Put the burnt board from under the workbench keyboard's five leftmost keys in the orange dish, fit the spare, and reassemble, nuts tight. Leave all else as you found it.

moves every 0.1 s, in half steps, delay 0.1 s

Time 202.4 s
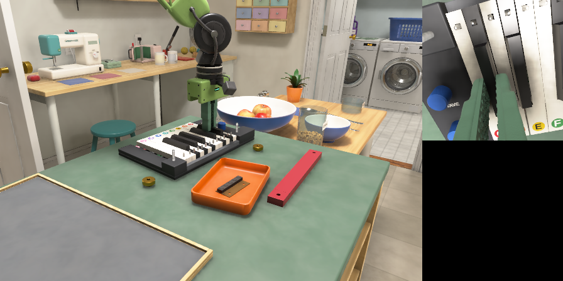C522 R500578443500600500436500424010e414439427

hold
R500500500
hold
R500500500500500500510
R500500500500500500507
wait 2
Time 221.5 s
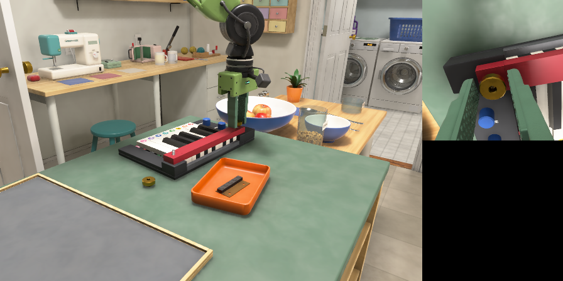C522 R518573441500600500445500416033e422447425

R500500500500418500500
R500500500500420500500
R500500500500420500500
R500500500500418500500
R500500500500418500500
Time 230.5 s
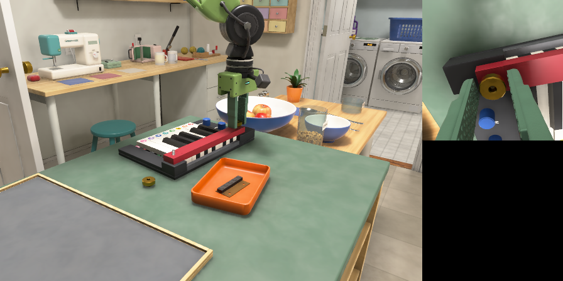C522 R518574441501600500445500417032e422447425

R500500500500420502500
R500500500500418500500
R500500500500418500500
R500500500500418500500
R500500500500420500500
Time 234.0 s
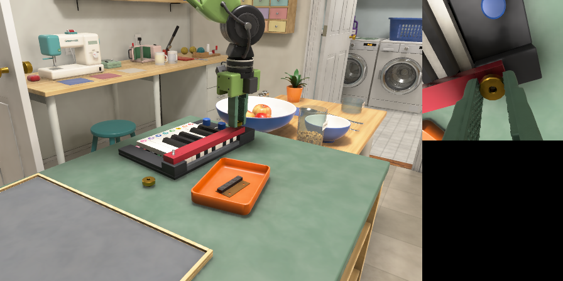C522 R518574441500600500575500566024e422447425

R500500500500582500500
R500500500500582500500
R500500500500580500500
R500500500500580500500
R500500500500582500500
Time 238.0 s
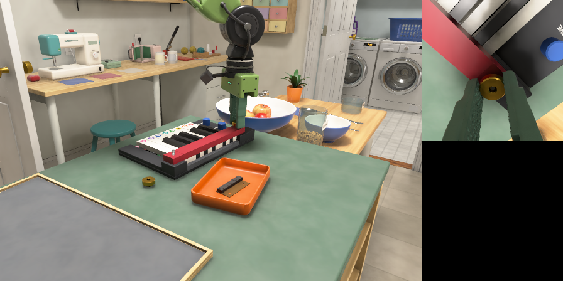C522 R518574441500600500464500593024e422447425

R500496500500500500508
hold
hold
R500502500500488500500
R500502500500456500500
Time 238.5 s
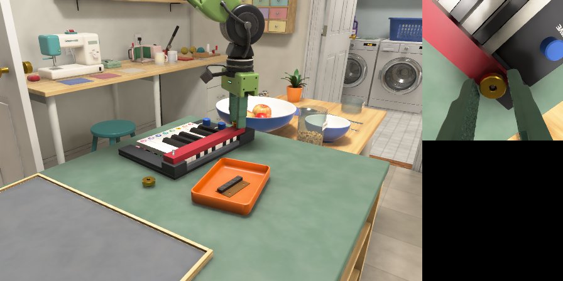C522 R518573441500600500463500593032e422447425

R500500500500430500500
R500500500500420500500
R500500500500418500500
R500500500500418500500
R500500500500418500500
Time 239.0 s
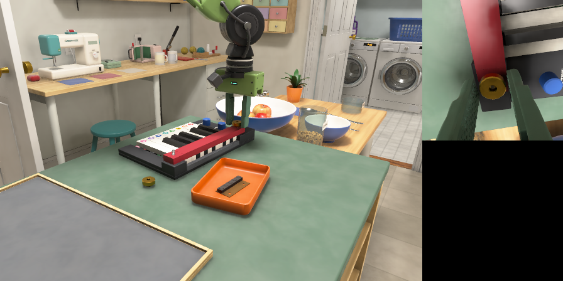C522 R518574441500600500413500549032e422447425

R500500500500420500500
R500500500500420500500
R500500500500418500500
R500500500500418500500
R500500500500420502500
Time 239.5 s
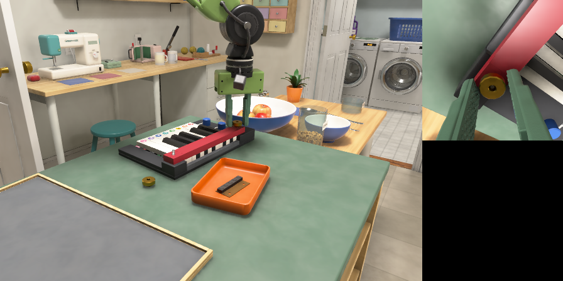C522 R518574441500600500404500473032e422447425

R500500500500420500500
R502500500500418500500
R500500500500418500500
R500502500500420500500
R500500500500420500500
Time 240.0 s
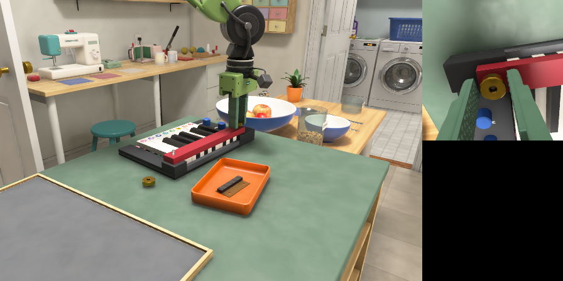C522 R518574441500600500450500414032e422447425

R500498500500418500500
R500500500500418500500
R500500500500418500500
R500500500500420500500
R500500500500420500500
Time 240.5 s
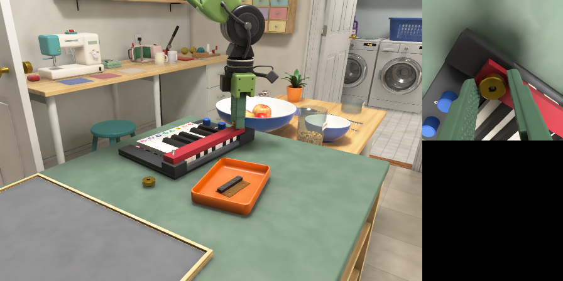C522 R518574441500600500525500403032e422447425

R500500500500418500500
R500500500500418500500
R500500500500420500500
R500500500500420500500
R500500500500418500500
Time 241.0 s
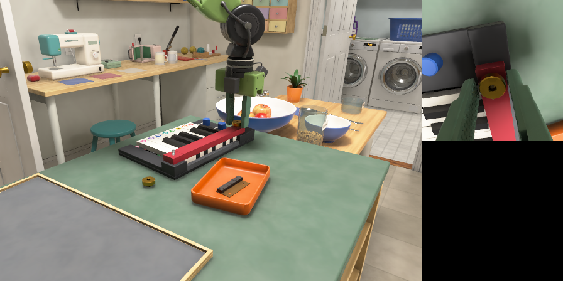C522 R518574441500600500586500448032e422447425

R500498500500418500500
R500500500500420500500
R500502500500420500500
R500500500500418500500
R500500500500418500500
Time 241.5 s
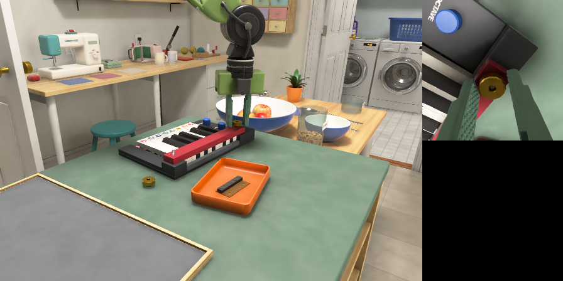C522 R518574441500600500597500523032e422447425

R500500500500418500500
R500500500500420500500
R500500500500420500500
R500500500500418500500
R500500500500418500500
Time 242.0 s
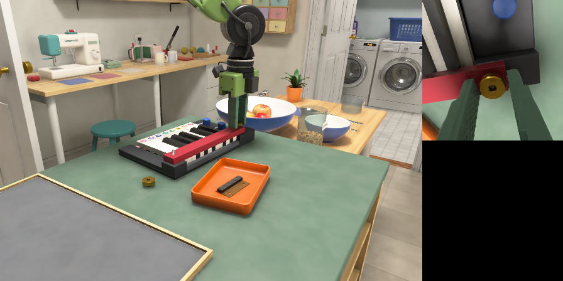C522 R518574441500600500553500585032e422447425

R500500500500420500500
R500500500500438500483
R500500500500470500500
hold
hold
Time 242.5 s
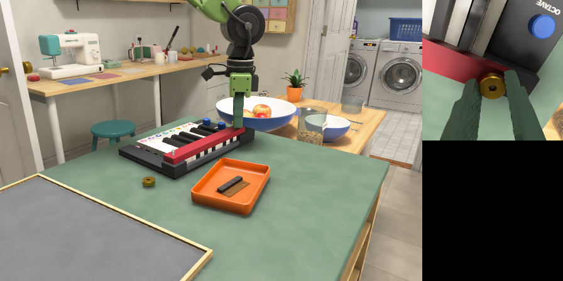C522 R518574441500600500503500600026e422447425

hold
hold
R500498500500518500500
R500498500500552500500
R500498500500574500500
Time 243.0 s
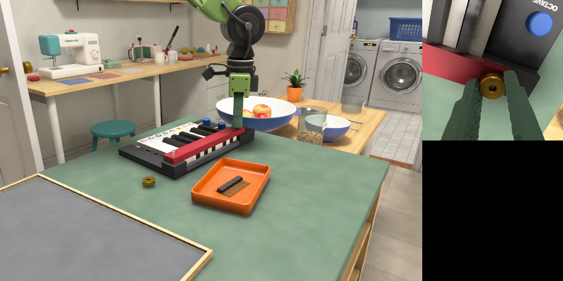C522 R518574441500600500514500599025e422447425

R500498500500582500500
R500498500500582500500
R500498500500580500500
R500498500500580498500
R500498500500582498500
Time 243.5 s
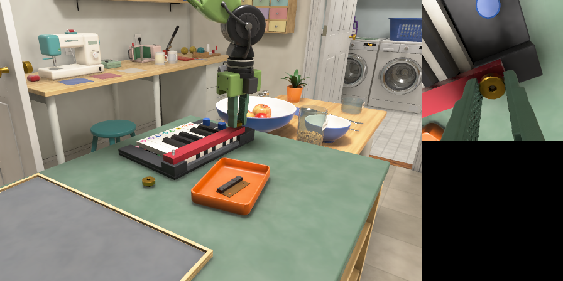C522 R518574441500600500579500561025e422447425

R500498502500582500500
R500498502500582500500
R500498500500582500500
R500498500500582500500
R500498500500580500500
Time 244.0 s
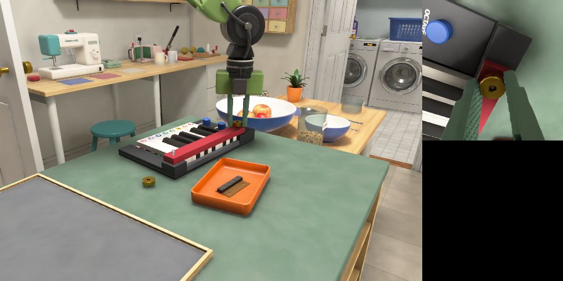C522 R518574441500600500599500487025e422447425

R500498502500580500500
R500498502500582500500
R502498500500582500500
R502498500500582500500
R502498500500582500500
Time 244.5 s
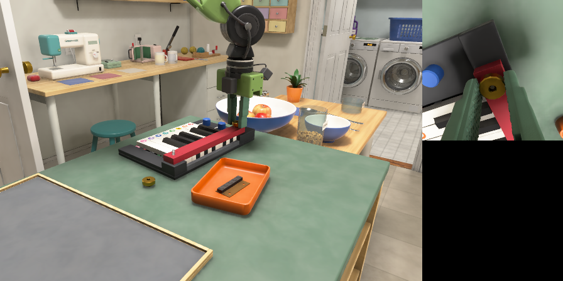C522 R518574441500600500562500421025e422447425

R502498500500580500500
R502498500500580500500
R502498500500582500500
R502498500500582500500
R502498500500582500500
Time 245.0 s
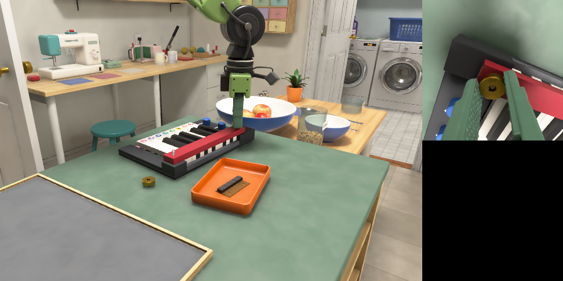C522 R517574441500600500489500401025e422447425

R502498500498582500500
R502498500498580500500
R502498500500580500500
R502498500500582500500
R502498500498582500500
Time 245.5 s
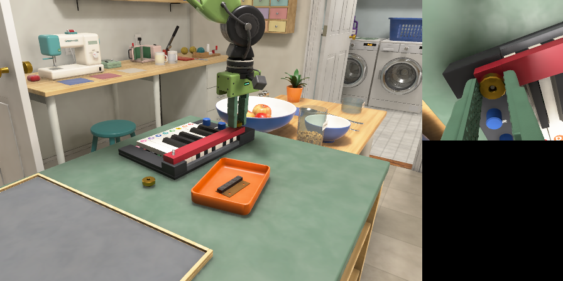C522 R518574441500600500422500437025e422447425

R502498500498582500500
R500498500500582500500
R500498500500580500500
R500498500500580500500
R500498500500582500500
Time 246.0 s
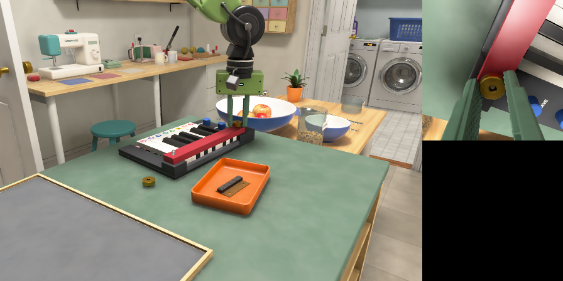C522 R518574441500600500400500509025e422447425

R500498500500582500500
R500498500500582500500
R500498500500582500500
R500498500500580500500
R500498500500580500500
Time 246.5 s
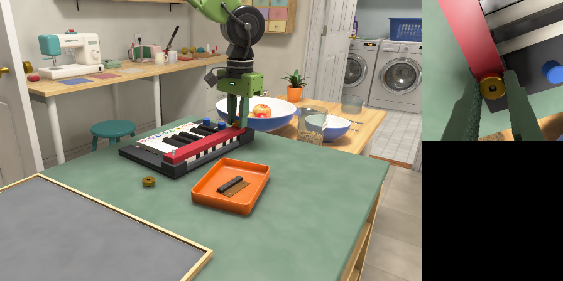C522 R518574441500600500436500577025e422447425

R500498500500558500500
hold
R500498500500504500500
hold
R500498500500500500510
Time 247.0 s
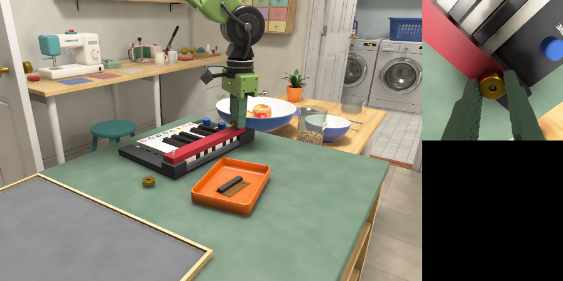C522 R518574441500600500465500594025e422447425

R500498500500500500507
hold
hold
hold
R500500500500476500500
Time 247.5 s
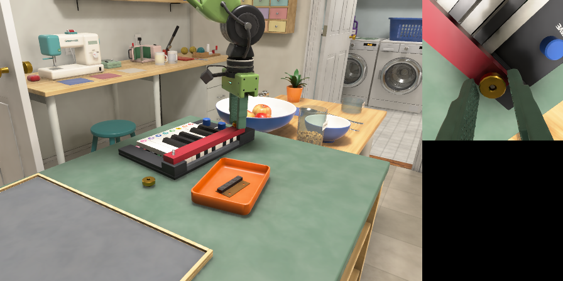C522 R518574441500600500465500594032e422447425

R500500500500442500500
R500500500500424500500
R500500500500422500500
R500500500500422500500
R500500500500420500500
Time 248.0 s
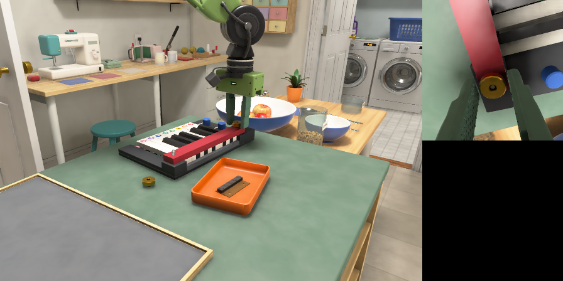C522 R518574441500600500419500559032e422447425

R500500500500420500500
R500500500500420500500
R500500500500422500500
R500500500500422500500
R500500500500420500500
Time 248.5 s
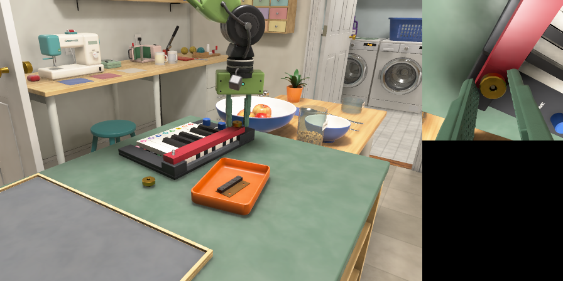C522 R518574441500600500401500487032e422447425

R500500500500420500500
R500500500500422500500
R500500500500422500500
R500500500500420500500
R500500500500420500500
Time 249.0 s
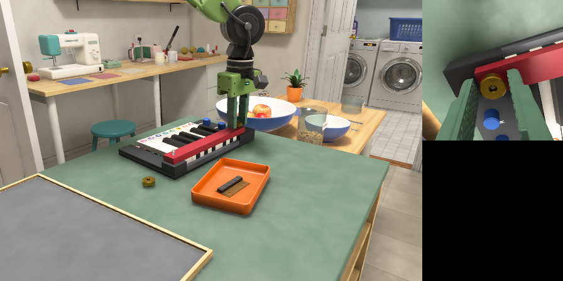C522 R518574441500600500437500422032e422447425

R500500500500422500500
R500500500500422500500
R500500500500420500500
R500500500500420500500
R500500500500422500500
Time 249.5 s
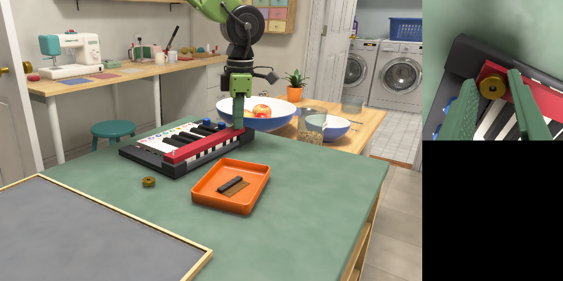C522 R518574441500600500509500400032e422447425

R500500500500422500500
R500500500500420500500
R500500500500420500500
R500500500500420500500
R500500500500422500500
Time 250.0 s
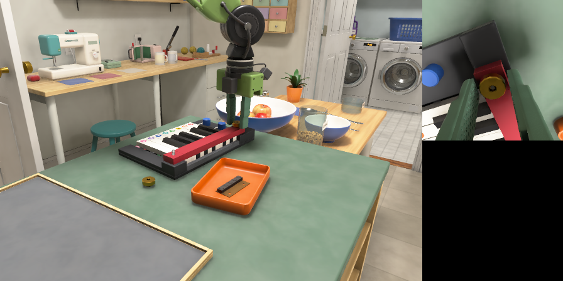C522 R518574441500600500575500434032e422447425

R500500500500422500500
R500500500500420500500
R500500500500420500500
R500500500500422500500
R500500500500422500500
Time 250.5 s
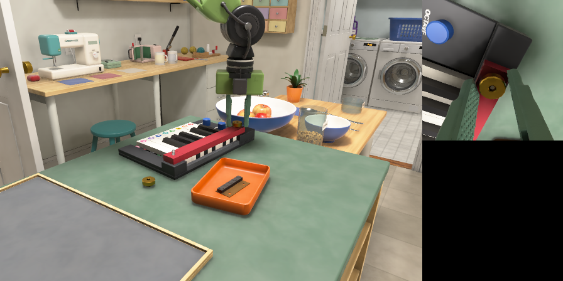C522 R518574441500600500600500503032e422447425

R500500500500420500500
R500500500500420500500
R500500500500428500478
R500500500500458500500
hold
